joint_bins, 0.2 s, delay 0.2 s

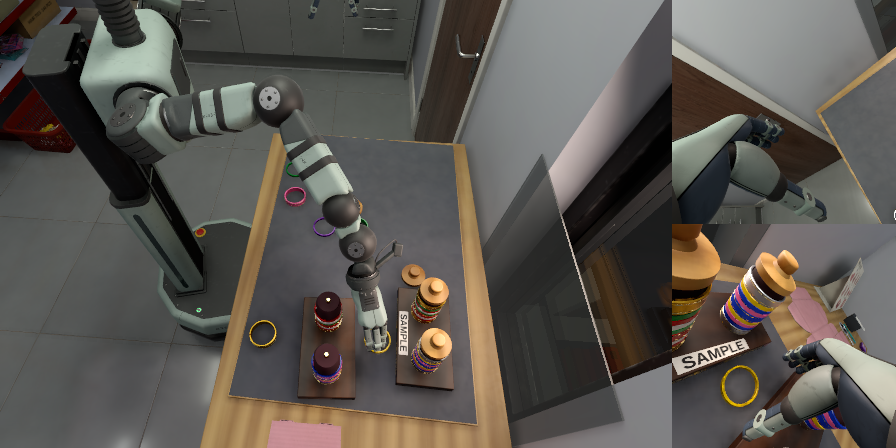R joints 111 7 -52 81 -13 -17 72, 484 -595 94, 3 0 -100, 6 -100 1, 81, tips 13 -8 104, 17 86 105, 3 87 106, -10 87 103. L joints 153 2 64 78 72 -31 -16, 500 7 431, 0 0 -100, -100 0 0, 81, tips 13 10 103, 18 -89 104, 3 -89 105, -11 -90 102. Torso joints 762. Base. Camera 351 -865 893, 10 55 -83, 99 -17 1

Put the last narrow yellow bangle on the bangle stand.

122 131 132 121 130 128 130 255 128 128 128 128 128 128 128 128 128 128 128 128 128 128 128 128 128 128 128 255 128 128 128 128 128 128 128 128 128 128 128 128 128 128 128 128
